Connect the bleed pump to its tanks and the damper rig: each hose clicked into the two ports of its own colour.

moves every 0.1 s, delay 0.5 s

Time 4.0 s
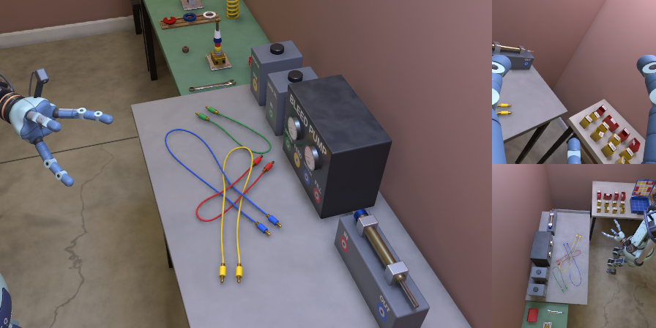C544 R424669441585506447447500415142t500418647i571541647m429541647e357609408

hold
B501502501
B503505503
B506511506
B509517509
B512522512
B514526515
B515530517
B517532518
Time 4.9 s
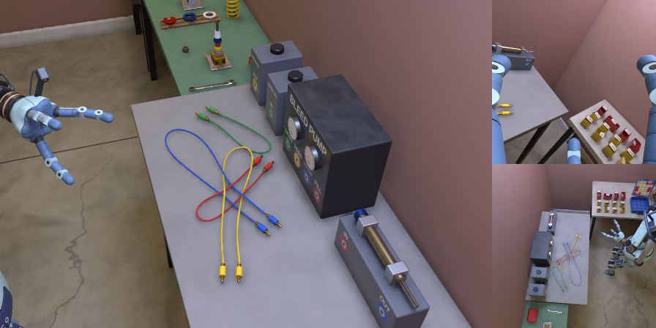C544 R425669442585506448448500415142t500418647i571541647m429541647e357609409

B518534520
B519536521
B519537521
B519537520
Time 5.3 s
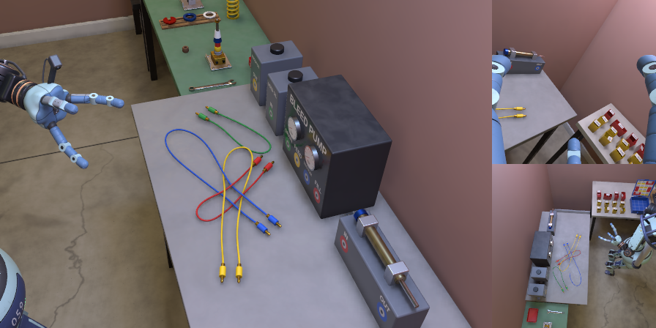C544 R429669455587506451451500413142t500418647i571541647m429541647e363609418

B519536520
B517533519
B516529517
B514526515
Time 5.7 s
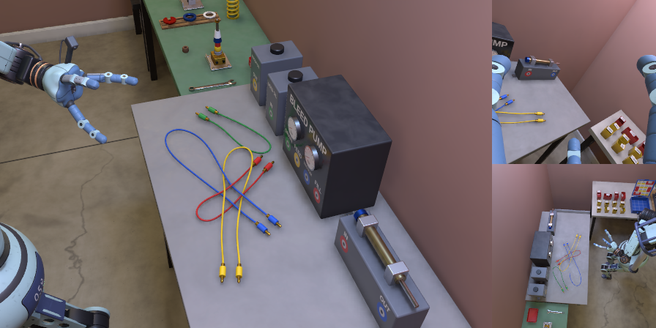C544 R435669475590506457457500410142t500418647i571541647m429541647e370609433

B511522512
B509517509
B506511506
B504506504
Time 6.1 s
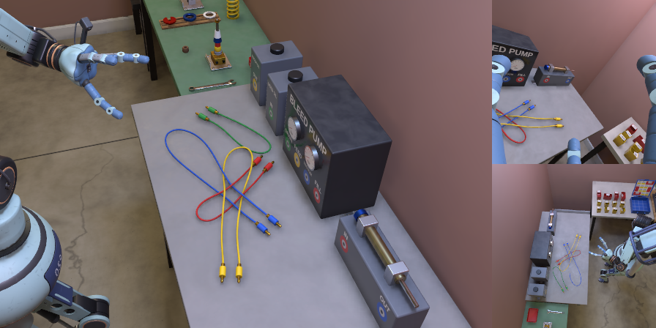C544 R439670495592506462462499408142t500418647i571541647m429541647e377609449

hold
hold
hold
hold
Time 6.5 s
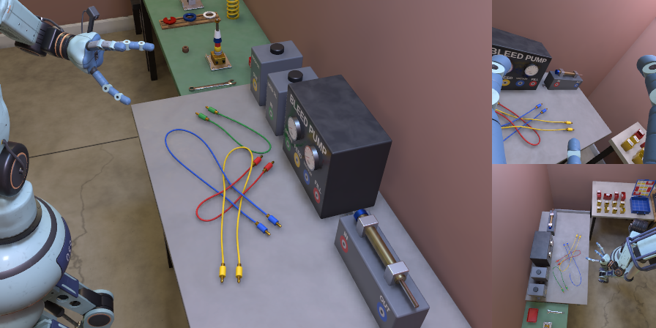C544 R441670506593506465465499406142t500418647i571541647m429541647e381609460

hold
R503503500499501500500t500505500i495497500m505497500
R507506498498503500500t500512500i490494500m510494500
R514513497498506501500t500511500i490494500m510494500
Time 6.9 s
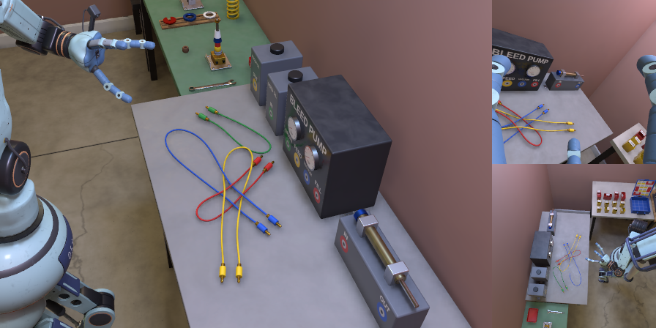C544 R441669507594506465465500406142t500418647i571541647m429541647e382609461

R519519496500509501500t500509499i491495499m509495499
R523522495505510501500t500506500i491495500m509495500
R524522495509509501500t500505500i490495500m510495500
R522520495511508501500t500506500i490494500m510494500
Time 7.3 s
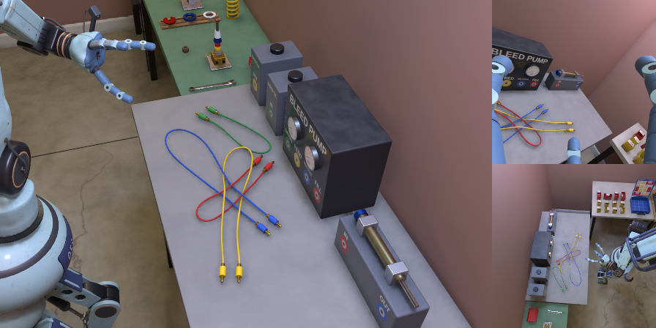C544 R442670507593506464464499407140t500422647i567539647m433539647e382609462

R520519495512508501500t500507500i490494500m510494500
R518518496512508500500t500508500i490494500m510494500
R517516496512507499500t500508500i490494500m510494500
R517515496512506499500t500508500i490494500m510494500
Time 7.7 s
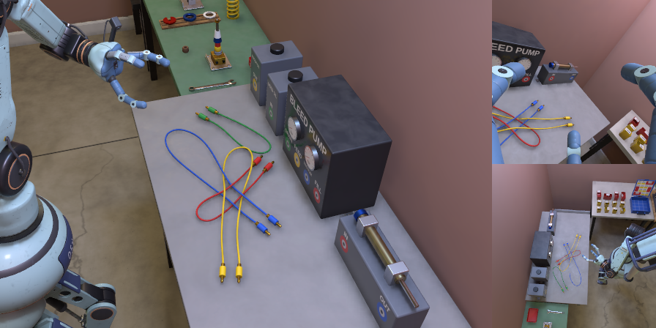C544 R451679504588509453452501412112t500434647i555532647m445532647e385610472

R516515496513506499500t500509500i490494500m510494500
R515514497513506498500t500509500i489494500m511494500
R515514497512506498500t500511500i489494500m511494500
R515513496512506498500t500512500i489494500m511494500
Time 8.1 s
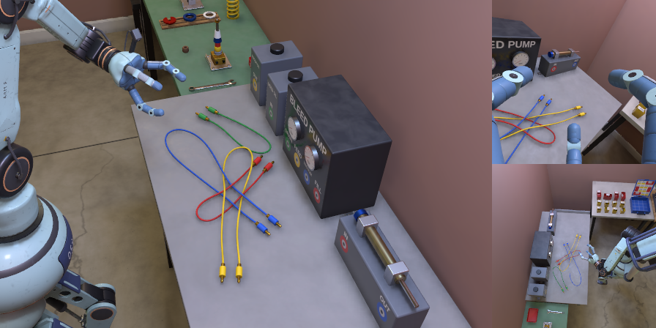C544 R460687502581517445442516420088t500443647i542524647m458524647e389612478

R515513496512506498500t500512500i489494500m511494500
R514513497512507497500t500512500i495497500m505497500
R514513497512507497500t500513500i495497500m505497500
R514513497512506497500t500512500
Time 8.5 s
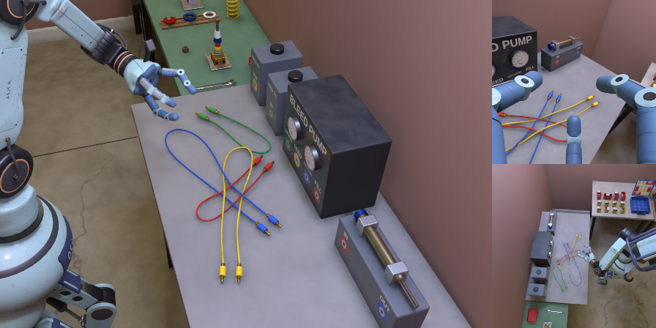C544 R467694500576526441436532431061t500454647i530517647m470517647e393614481

R514513496512506497500t500511495i484491492m516491492
R514512496512507497500t500504500i499499500m501499500
R514512497512507497500
R513513497512507497500i507504503m493504503
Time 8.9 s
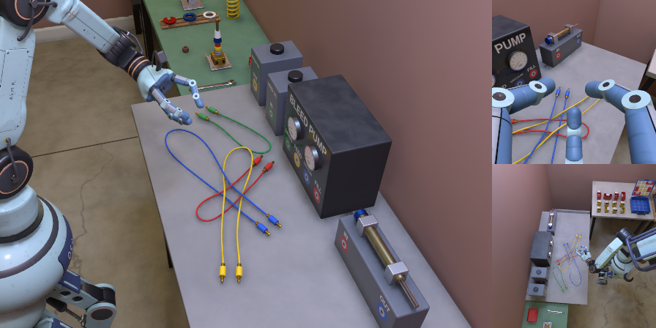C544 R473700498571534439431546444035t500470647i520512647m480512647e397615483

R513513497512507496500
R514512496511507496500
R514512497511507496500
R514513496511507497500
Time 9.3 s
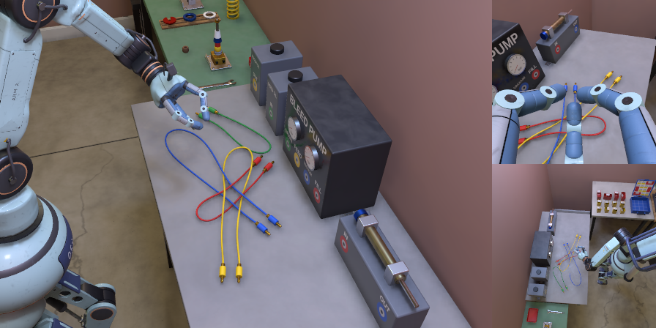C544 R479706496567542439428558461016t500481645i512507645m488507645e401617484

R514513496511507497500
R514514496511507496500
R514513497511508496500
R514513497511508496500
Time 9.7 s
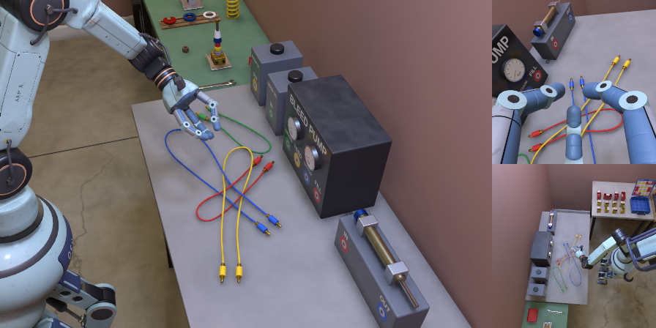C544 R485712495563549439429567480024t500480647i517510647m483510647e405619485

R515514496511508496500
R515515496511508496500
R515515496511508496500
R516516495511508496500
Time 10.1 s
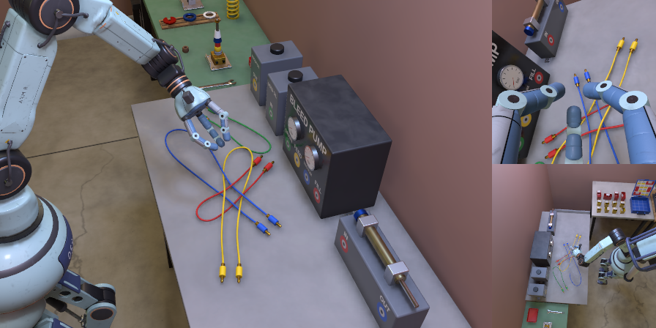C544 R491718493559555441431573499025t500480647i518510647m482510647e409621485

R517516495510508496500
R518518495510509496500
R518519495510509496500
R518521495510509496500
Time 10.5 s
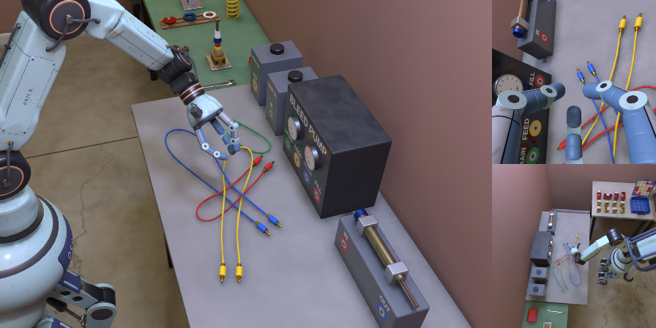C544 R497725491555561443437575520025t500480647i518510647m482510647e414624486

R518523494509509496500
R515524495506506498500
R511524495502503500500
R506518497501502501500
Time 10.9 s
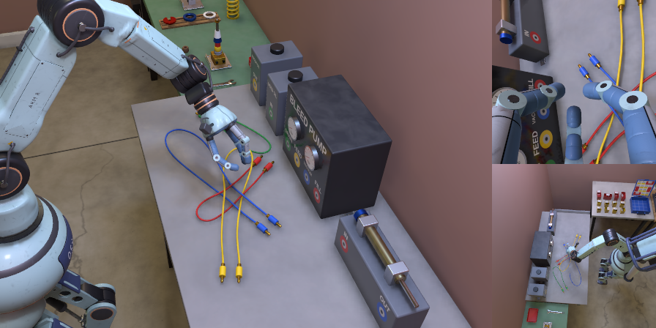C544 R504732489552566446446574539025t500480647i518510647m482510647e420628486

R502511498500501501500
R501505499
hold
hold
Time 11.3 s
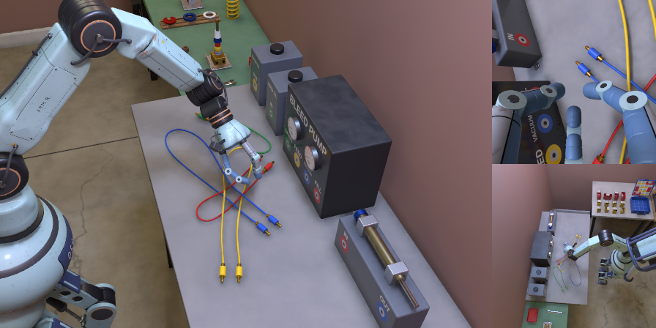C544 R511743487548570448454571553025t500480647i518510647m482510647e428634487

hold
R502503497
R506507493
R511512488
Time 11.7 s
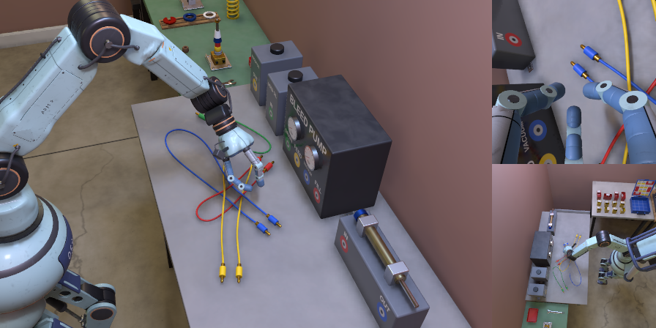C544 R512747486547571447454571553025t500480647i518510647m482510647e431638488

R514516485
R515518483500501500500
R515519484
R513520487
R510521490
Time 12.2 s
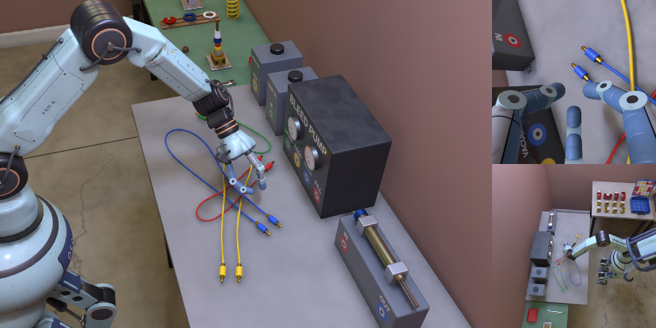C544 R514749484547571447454571553025t500480647i518510647m482510647e433639488

R505519494
R502515497
R501510499
R501506500
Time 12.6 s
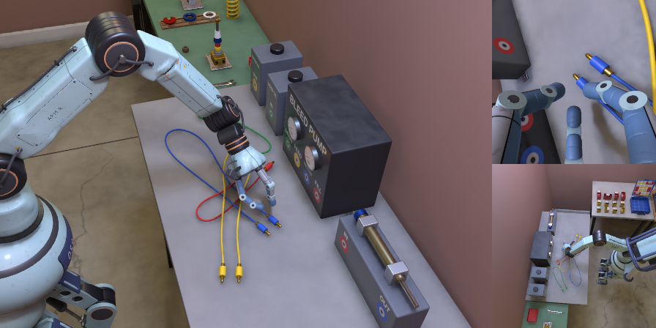C544 R520757477546571447454571554025t500480647i518510647m482510647e439645486

R500503500
hold
hold
hold
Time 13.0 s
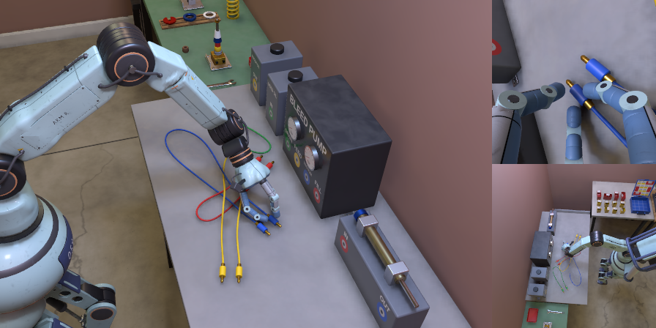C544 R522765474546571447454571554025t500480647i518510647m482510647e443650485

hold
hold
hold
hold
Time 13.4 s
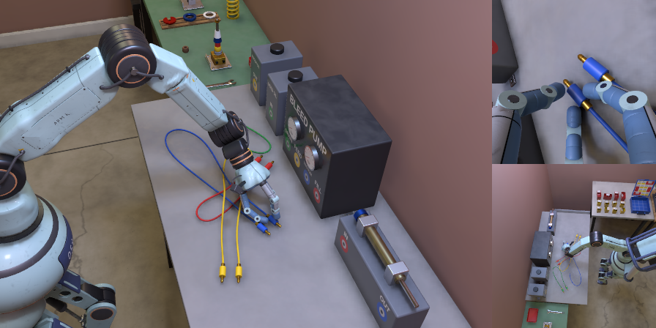C544 R522766474547571447454571554025t500480647i517510647m482510647e444652486

R501501500
R501502499500501500500
R501503499
R501503500500501500500
hold
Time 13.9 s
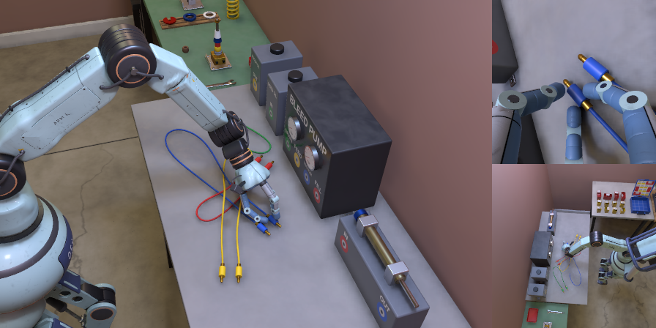C544 R522766474547571447454571554025t500480647i517510647m482510647e444652486

hold
hold
Rt500503500i484491497m516491497
Rm514493500
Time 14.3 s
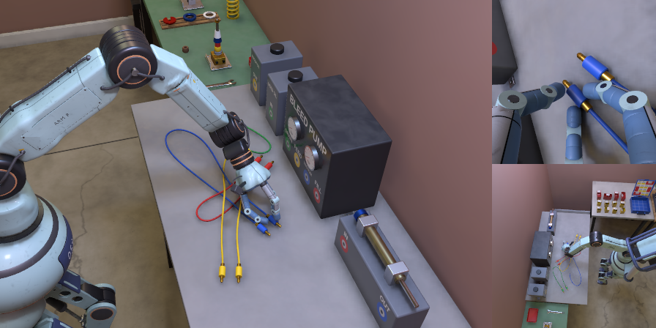C544 R523767474546571446454571554025t500480647i517510647m482510647e444652486

Rm515492497
Ri488496496m521492492
Ri489498496m523492490
Ri487499496m521495491
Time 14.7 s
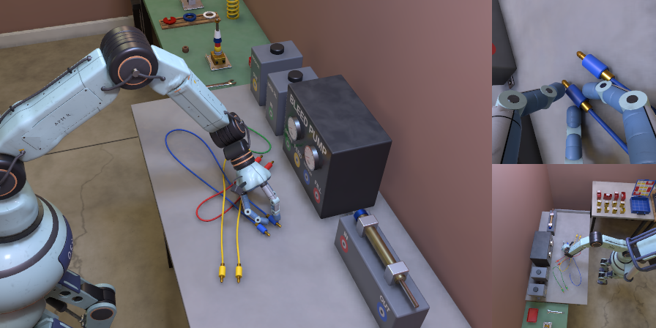C544 R523767474546571446455571554024t500480647i518510646m483510646e444653486

Ri484499494m517498492
Ri481497492m513501495
Ri481495491m512502496
hold
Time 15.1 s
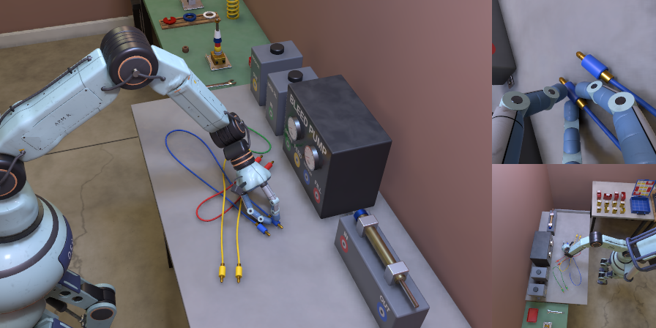C544 R523767474546571446455571554014t500483647i514502648m488503649e444653486

hold
hold
Ri483495490m509502494
Ri482495490
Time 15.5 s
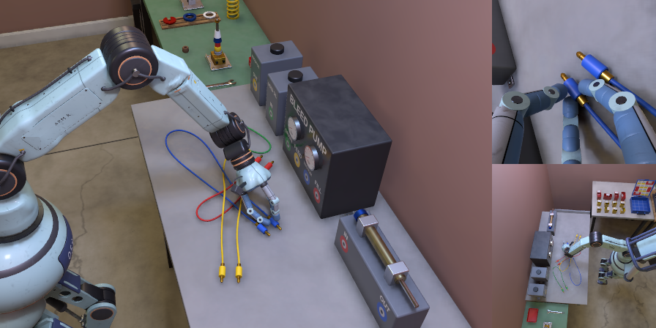C544 R523767474546571446455571554013t500483647i517505650m492500648e444653486

Ri484496491
Ri487498493m513500493
Ri488499495m515498493
hold
